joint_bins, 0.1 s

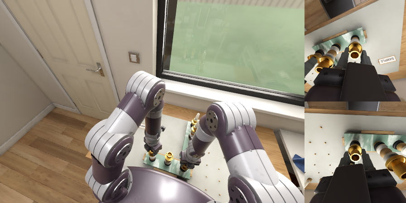R joints -25 18 46 116 -78 0 -90, 280 -87 135, 0 0 -100, -22 98 0, 39. L joints -19 21 31 128 22 0 146, 283 113 166, 0 0 -100, 52 86 0, 39. Torso joints 799. Base. Camera 16 25 894, 64 22 -74, 32 -95 0

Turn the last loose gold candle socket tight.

128 128 128 128 128 128 128 105 128 127 129 128 128 128 128 105 128 128 128 128
